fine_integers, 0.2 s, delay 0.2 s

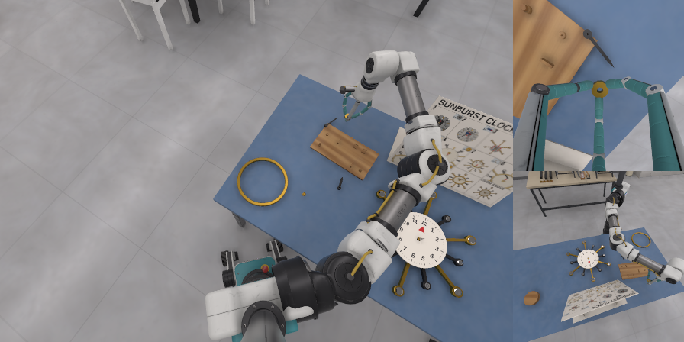R 625 -543 878, 0 -1 -100, 72 -69 0, 23, tips 0 -16 199, 17 10 199, -15 10 199. Base. Camera 138 -27 1754, 35 -7 -93, -22 -98 -1
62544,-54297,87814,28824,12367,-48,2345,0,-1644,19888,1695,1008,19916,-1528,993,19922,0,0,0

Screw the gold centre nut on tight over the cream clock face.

62542,-54245,87809,28846,12368,-50,854,0,-600,19572,367,236,19459,-159,322,19424,-72,4168,-1265
